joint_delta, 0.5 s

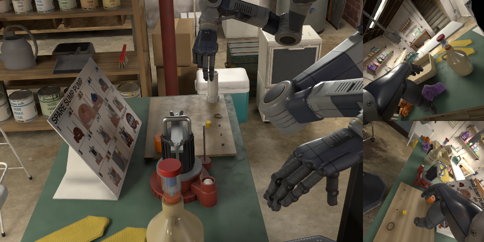R joints 94 42 -72 102 79 -98 -68, 354 -325 213, 0 1 -100, 38 92 1, 59, tips 15 10 124, 23 84 126, 6 84 126, -10 40 66, -21 39 60. L joints -3 51 79 120 0 -114 -80, 389 427 311, 26 8 -96, -96 1 -26, 96, tips 15 12 123, 21 -106 124, 4 -106 125, -13 -107 122, -28 -104 102. Torso joints 730. Base. Camera 670 916 789, -14 -85 -51, -98 19 -5

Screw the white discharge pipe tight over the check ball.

R491616523258569406162501t500500500i500500500m500500500r500500500l500500500 L499500500500500501500500 B500500500
